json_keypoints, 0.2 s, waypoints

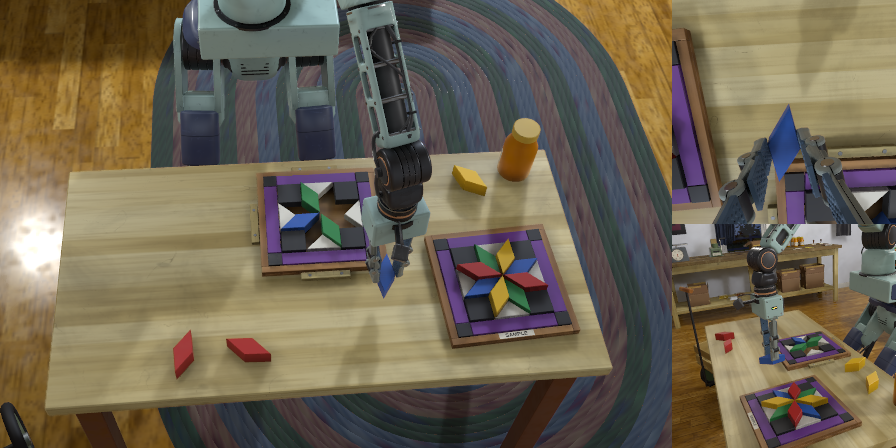R 560 209 76, 1 0 -100, 21 -98 0, 31. Base. Camera 1348 -12 1334, -57 9 -81, 10 99 4
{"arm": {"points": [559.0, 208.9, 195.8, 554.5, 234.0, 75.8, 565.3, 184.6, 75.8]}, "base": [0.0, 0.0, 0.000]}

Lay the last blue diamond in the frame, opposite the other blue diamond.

{"arm": {"points": [529.3, 202.2, 205.8, 528.0, 224.6, 85.8, 530.1, 179.7, 85.8]}, "base": [-0.2, 0.1, 0.000]}
